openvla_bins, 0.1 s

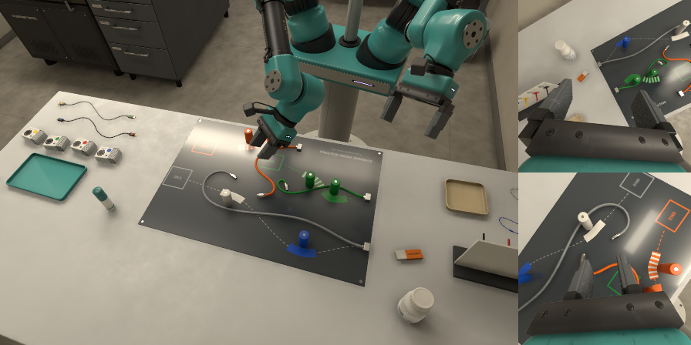R 5 -64 898, -54 69 49, -43 -72 54, 38. L 314 -103 703, -37 90 25, -57 -43 70, 94. Camera 801, -8 -59 -80

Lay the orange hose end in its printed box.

128 143 123 127 136 136 104 128 128 128 128 128 128 255
